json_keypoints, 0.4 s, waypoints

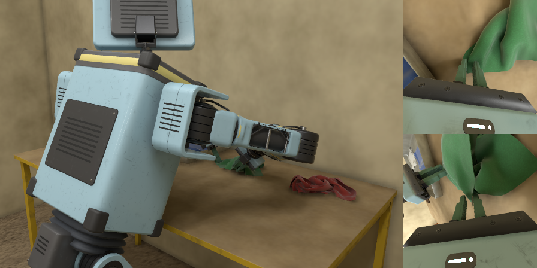R 564 -25 834, 12 70 -70, 13 -71 -69, 16. L 628 127 817, 32 -29 -90, -68 -73 0, 15. Base. Camera -651 -887 1366, 73 64 -26, 66 -75 1
{"right": {"points": [549.1, -109.1, 918.0, 561.1, -11.8, 846.5, 566.0, -37.6, 821.4]}, "left": {"points": [590.4, 161.4, 925.0, 616.5, 114.0, 816.6, 640.1, 139.2, 816.7]}, "base": [0.0, 0.0, 0.000]}

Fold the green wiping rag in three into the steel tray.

{"right": {"points": [549.1, -108.1, 917.7, 561.5, -13.2, 843.8, 565.4, -34.0, 823.5]}, "left": {"points": [589.1, 160.3, 923.0, 616.4, 114.1, 814.6, 637.3, 136.4, 814.7]}, "base": [0.0, -0.1, 0.000]}
